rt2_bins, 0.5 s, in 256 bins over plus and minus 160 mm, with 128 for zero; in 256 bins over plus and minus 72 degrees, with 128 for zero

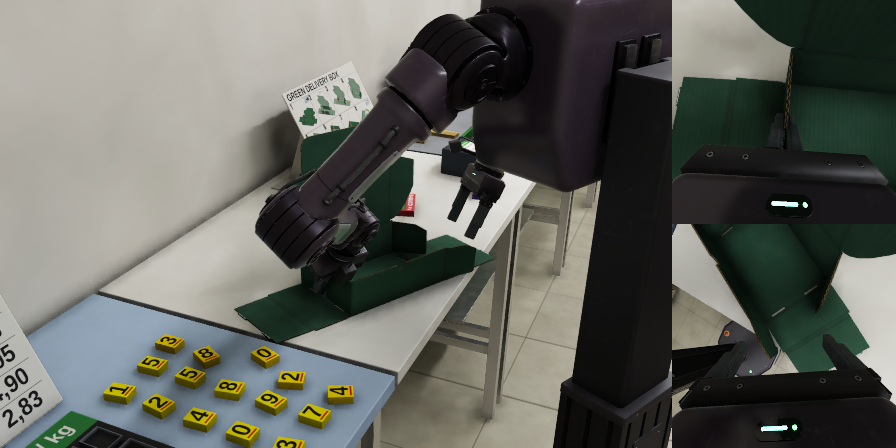R 388 -171 103, 12 41 -90, 86 -49 -11, 110. L 469 143 27, 53 -2 -85, -3 -100 0, 2. Base. Camera -627 982 783, 71 -57 -41, -62 -78 0

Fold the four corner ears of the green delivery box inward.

0 137 112 83 135 126 151 0 128 128 128 128 128 128 254 128 128 128
